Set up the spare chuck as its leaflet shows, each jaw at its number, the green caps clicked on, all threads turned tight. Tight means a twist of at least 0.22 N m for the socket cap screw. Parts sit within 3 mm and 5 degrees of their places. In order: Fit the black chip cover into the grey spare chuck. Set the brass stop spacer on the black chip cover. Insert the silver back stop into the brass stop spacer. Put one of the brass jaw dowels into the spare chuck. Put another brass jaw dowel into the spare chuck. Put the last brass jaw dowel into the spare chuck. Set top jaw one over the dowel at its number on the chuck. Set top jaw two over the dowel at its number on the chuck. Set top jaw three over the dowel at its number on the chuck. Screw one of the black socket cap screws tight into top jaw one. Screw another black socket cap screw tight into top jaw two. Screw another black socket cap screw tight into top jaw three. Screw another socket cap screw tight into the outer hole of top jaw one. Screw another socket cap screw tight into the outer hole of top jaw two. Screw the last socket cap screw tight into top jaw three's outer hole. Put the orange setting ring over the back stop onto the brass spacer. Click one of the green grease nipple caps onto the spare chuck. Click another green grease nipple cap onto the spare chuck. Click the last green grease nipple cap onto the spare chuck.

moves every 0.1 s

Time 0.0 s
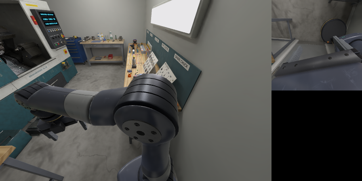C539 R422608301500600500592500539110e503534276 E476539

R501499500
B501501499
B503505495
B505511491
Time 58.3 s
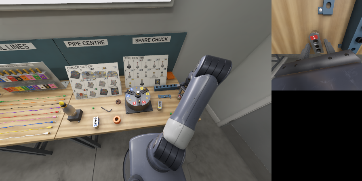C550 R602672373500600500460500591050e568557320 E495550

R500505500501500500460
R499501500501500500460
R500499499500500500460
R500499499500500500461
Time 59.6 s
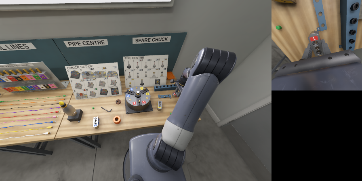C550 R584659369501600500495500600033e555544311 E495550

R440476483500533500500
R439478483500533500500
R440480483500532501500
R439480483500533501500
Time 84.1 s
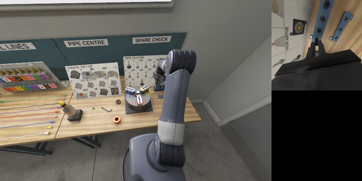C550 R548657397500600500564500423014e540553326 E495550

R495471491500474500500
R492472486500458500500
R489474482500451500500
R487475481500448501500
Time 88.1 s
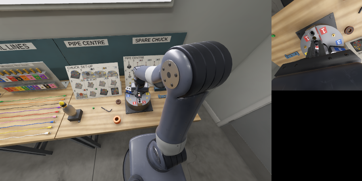C550 R503642350500600500401500513014e524531287 E495550

R500501500501559500500
R500501500500561500500
R500501500500560500500
R499501500500561500500
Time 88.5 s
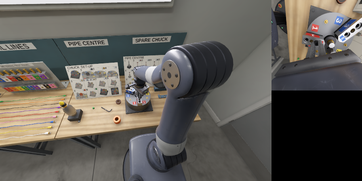C550 R503642350500600500439500579014e525531287 E495550

R499501500500560500500
R499501500500560500500
R499501501500562500500
R499501501500560500500
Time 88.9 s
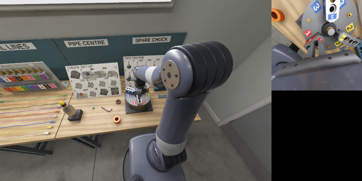C550 R504642350500600500534500594014e524531287 E495550

R499501501501561500500
R499501502501561500500
R499501502500561500500
R499501502501561500500
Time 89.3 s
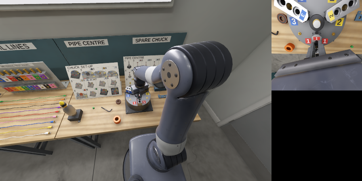C550 R503642349500600499595500530014e524531287 E495550

R500501502501560500500
R500501502501560500500
R500500502501561500500
R500500502501561500500
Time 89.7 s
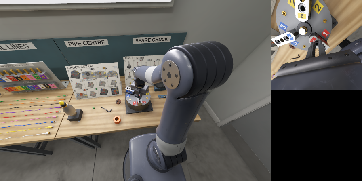C550 R503642349500600500584500445014e525531287 E495550

R501500502500560500500
R501500502500561499500
R501500502500562499500
R501500501501562499500
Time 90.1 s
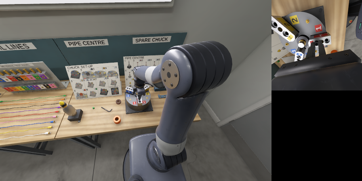C550 R503642350500600499520499402014e525531287 E495550

R501500501501561499500
R502500501500559500500
R502500500500560500500
R501500500500556499500
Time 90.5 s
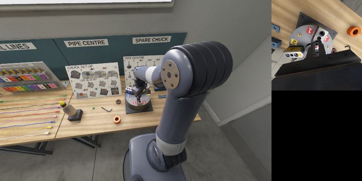C550 R503642350499600500428500431014e525531287 E495550

R501500500500536499500
R501500500500513500500
R501500500500502500500
hold
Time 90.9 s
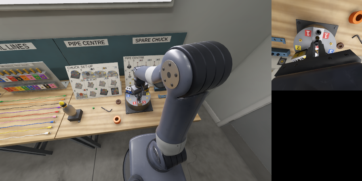C550 R503642350500600500415500448014e525531287 E495550

R501500499500500500510
hold
hold
hold
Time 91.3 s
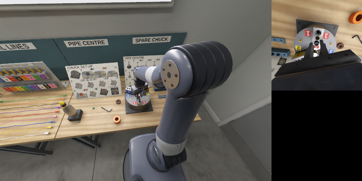C550 R503642350500600500415500448024e525531287 E495550

R501500500500495500500
R501499500500475500500
R500499500500454500500
R500499500500445500500
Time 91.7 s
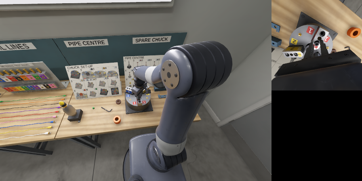C550 R503642350500600500447500415024e525531287 E495550

R501500499500442501500
R501500499500442501500
R501499500500442500500
R500499500500441500500
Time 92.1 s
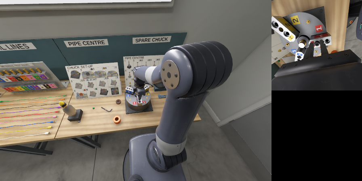C550 R503642350500600500531500405024e525531287 E495550

R500500499500442501500
R501500499500442501500
R501500500500443500500
R501500500500442500500
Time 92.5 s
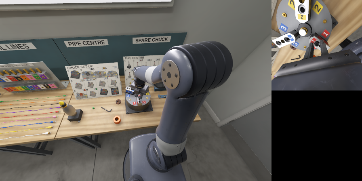C550 R503642350500600500593500463024e525531287 E495550

R500500500500442500500
R501499499500442500500
R501499499500442500500
R501499500500442500500
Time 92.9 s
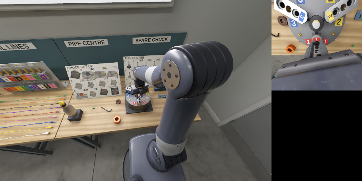C550 R503642350500600500589500546024e525531286 E495550

R500500500500442500500
R500500500499441500500
R501500499499442500500
R501499499500443501500
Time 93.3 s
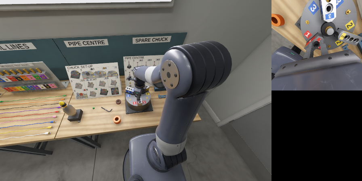C550 R503642350500600500521500598024e524531287 E495550

R501499499500441501500
R501500500500441500500
R500500500500443500500
R500499500500442501500
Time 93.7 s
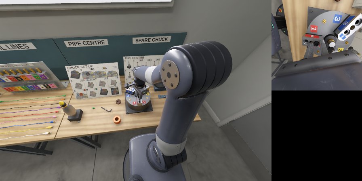C550 R503642350500600500439500579024e525531287 E495550

R501499500500446501476
R501500500500466500500
R501500499500488500500
hold
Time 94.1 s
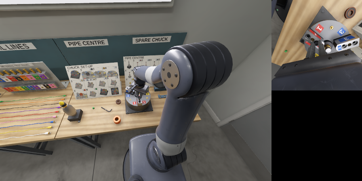C550 R503642350500600500412500547014e525531287 E495550

R500500500500504500500
R500500500500524500500
R500500500501546500500
R500500500501557500500
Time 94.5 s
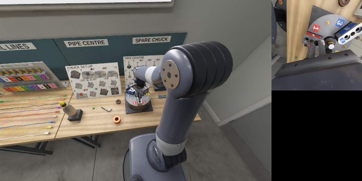C550 R503642350500600500441500581014e525531287 E495550

R500500500500559500500
R500500500500559500500
R499500500500559500500
R499500500500559500500
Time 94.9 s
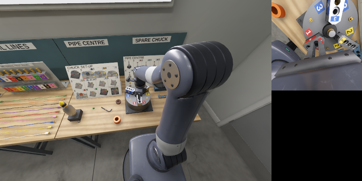C550 R503642350500600500514500599014e524531287 E495550

R499500500500559500500
R499500501500560500500
R500500501500560500500
R500500501501560500500
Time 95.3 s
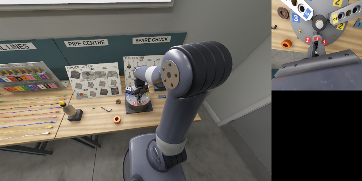C550 R503642349500600499590500544014e525531287 E495550

R500500501501560499500
R500500501500559499500
R500500501500559500500
R500500501501559500500
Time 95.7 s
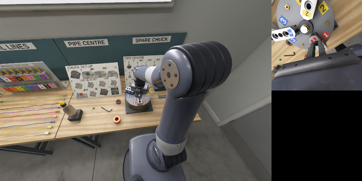C550 R503642349500600499591500460014e524531287 E495550

R500500501501560500500
R500500501501560500500
R500500501501560500500
R501500501500559499500
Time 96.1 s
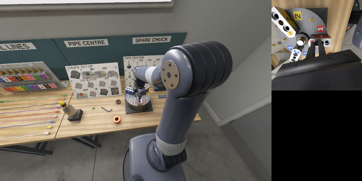C550 R503642350500600500527500404014e525531287 E495550

R501500501500559499500
R501500501501559500500
R501500500501558500500
R501500500500559499500
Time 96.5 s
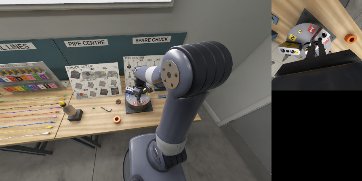C550 R503642350500600500443500418014e525531287 E495550

R501500500500555499500
R501500500500533500500
R500500500500512500500
hold
